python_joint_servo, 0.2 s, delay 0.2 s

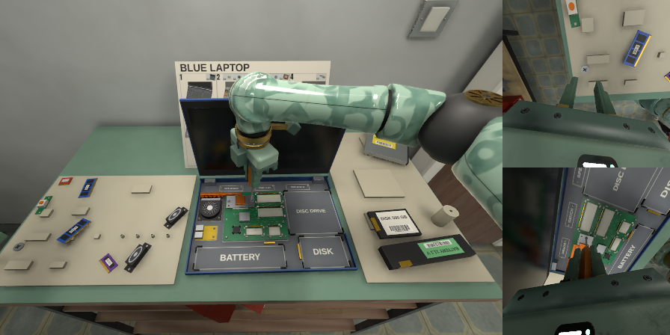R joints 94 12 -92 86 120 -105 166, 485 -9 105, -1 1 -100, -85 -52 0, 16. L joints 104 93 -107 104 116 -95 22, 364 531 82, 0 0 -100, -30 -95 0, 32. Torso joints 322. Base. Head -1 47. Camera 152 -1 507, 68 -1 -74, -1 -100 0
right.servo_j([1.641, 0.210, -1.606, 1.497, 2.100, -1.832, 2.891])
right.gripper.move(0.016)
left.servo_j([1.818, 1.626, -1.872, 1.808, 2.019, -1.664, 0.389])
left.gripper.move(0.032)
torso.move(0.322)
base.move(0.000, 0.000, 0.000)
head.move(-0.014, 0.825)

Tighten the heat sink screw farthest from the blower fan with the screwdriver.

right.servo_j([1.551, 0.198, -1.482, 1.482, 2.080, -1.981, 2.174])
right.gripper.move(0.013)
left.servo_j([1.816, 1.625, -1.874, 1.807, 2.017, -1.659, 0.387])
torso.move(0.323)
head.move(-0.016, 0.826)
